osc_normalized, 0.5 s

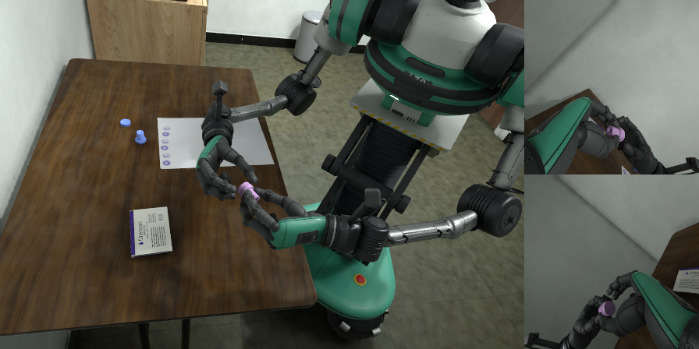R 556 -154 171, 18 98 2, 98 -18 -1, 38, tips 15 21 125, 24 74 126, 6 74 126, -10 40 66, -22 39 60. L 562 -118 169, -16 -99 -1, -99 16 0, 11, tips 13 -33 124, 23 -57 125, 6 -60 125, -10 -43 56, -22 -42 51. Camera 965 86 655, -65 -32 -69, -57 81 16

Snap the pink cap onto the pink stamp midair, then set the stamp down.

[0.000, 0.000, 0.000, 0.000, 0.000, 0.000, 0.36, 0.001, 0.015, -0.005, -0.002, -0.026, -0.005, 0.000, -0.027, -0.005, -0.003, 0.006, -0.006, 0.000, 0.000, 0.000, 0.000, 0.000, 0.000, 0.000, 0.000, 0.000, 1.00, -0.002, 0.008, 0.000, 0.002, -0.007, 0.000, 0.000, 0.000, 0.000, 0.000, 0.000, 0.000, 0.000, 0.000, 0.000]
